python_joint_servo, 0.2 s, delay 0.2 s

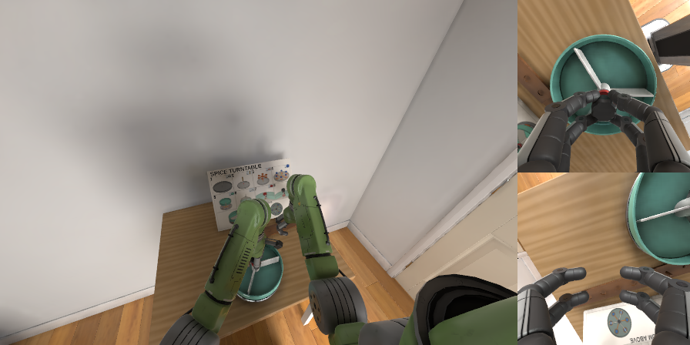R joints 6 -16 83 45 120 148 34, 500 -240 118, 0 0 -100, 17 99 0, 42, tips 19 -29 130, 18 29 131, -18 29 131, -18 -29 131. L joints -38 -7 68 57 107 162 118, 421 -68 119, 0 0 -100, -89 45 0, 10, tips 19 13 146, 18 -13 145, -18 -14 145, -18 14 145. Torso joints 744. Base. Camera 118 -19 754, 77 -16 -61, -20 -98 0
right.servo_j([0.101, -0.273, 1.450, 0.788, 2.099, 2.575, 0.595])
right.gripper.move(0.042)
right.move_thumb(0.019, -0.029, 0.130)
right.move_index(0.018, 0.029, 0.131)
right.move_middle(-0.018, 0.029, 0.131)
right.move_ring(-0.018, -0.029, 0.131)
left.servo_j([-0.663, -0.124, 1.184, 0.992, 1.871, 2.832, 2.067])
left.gripper.move(0.010)
left.move_thumb(0.019, 0.013, 0.146)
left.move_index(0.018, -0.013, 0.145)
left.move_middle(-0.018, -0.014, 0.145)
left.move_ring(-0.018, 0.014, 0.145)
torso.move(0.744)
base.move(0.000, 0.000, 0.000)

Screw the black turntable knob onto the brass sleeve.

right.servo_j([0.101, -0.271, 1.449, 0.787, 2.099, 2.574, 0.595])
right.move_ring(-0.018, -0.028, 0.131)
left.servo_j([-0.666, -0.102, 1.105, 1.055, 1.851, 2.850, 2.197])
left.gripper.move(0.000)
left.move_thumb(0.018, 0.005, 0.142)
left.move_index(0.019, 0.000, 0.140)
left.move_middle(-0.017, -0.002, 0.140)
left.move_ring(-0.017, 0.001, 0.140)
